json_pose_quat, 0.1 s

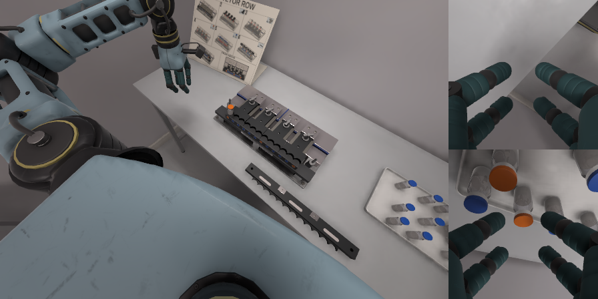R 497 -569 89, 44 16 -88, -31 95 1, 30, tips 18 -23 131, 19 23 131, -19 23 131, -19 -23 131. L 387 367 195, 0 0 -100, -89 -46 0, 20, tips 19 18 131, 19 -18 131, -19 -18 131, -19 18 131. Base. Camera 106 31 551, 38 23 -90, 52 -86 0
{"right": {"position": [0.497, -0.569, 0.089], "rotation": [0.237, -0.153, 0.958, 0.045], "gripper": 0.030, "thumb": [0.018, -0.023, 0.131], "index": [0.019, 0.023, 0.131], "middle": [-0.019, 0.023, 0.131], "ring": [-0.019, -0.023, 0.131]}, "left": {"position": [0.387, 0.367, 0.195], "rotation": [0.000, -0.854, 0.520, -0.001], "gripper": 0.020, "thumb": [0.019, 0.018, 0.131], "index": [0.019, -0.018, 0.131], "middle": [-0.019, -0.018, 0.131], "ring": [-0.019, 0.018, 0.131]}, "base": [0.000, 0.000, 0.000]}

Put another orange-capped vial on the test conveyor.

{"right": {"position": [0.497, -0.571, 0.088], "rotation": [0.240, -0.152, 0.958, 0.037]}, "left": {"index": [0.019, -0.018, 0.132]}, "base": [0.000, 0.000, 0.001]}
